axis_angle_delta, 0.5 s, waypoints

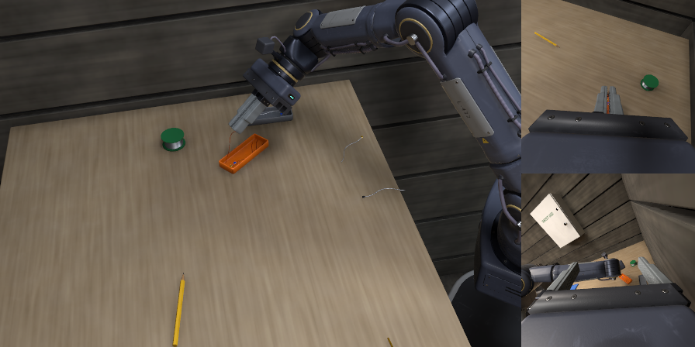R 465 -68 351, 58 81 -7, 73 -55 -41, 110. L 615 253 102, 37 71 -60, 89 -46 0, 4. Camera 3 1052 903, 43 -60 -68, -84 -54 -5

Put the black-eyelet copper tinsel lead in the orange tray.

right position: 0.0 0.0 0.0
left position: -0.2 -6.2 -4.5; rotation: 0.90 -0.29 -0.33 0.1; gripper: 0.0
